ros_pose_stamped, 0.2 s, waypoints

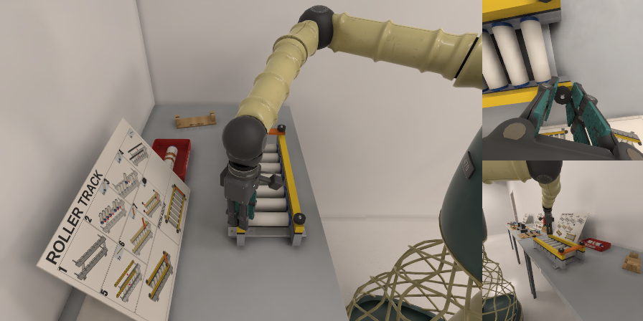R 625 132 105, 1 0 -100, 7 100 0, 25. Base. Camera 466 578 665, 26 -73 -63, -93 -36 2
pose: {position: {x: 0.6251, y: 0.1316, z: 0.1051}, orientation: {x: 0.036, y: 0.999, z: 0.000, w: 0.006}}
gripper: {position: 0.0251}
base: {forward: 0.0000, left: 0.0000, turn_left: 0.000}

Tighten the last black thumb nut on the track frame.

pose: {position: {x: 0.6254, y: 0.1314, z: 0.1049}, orientation: {x: 0.260, y: 0.966, z: 0.004, w: 0.006}}
gripper: {position: 0.0002}
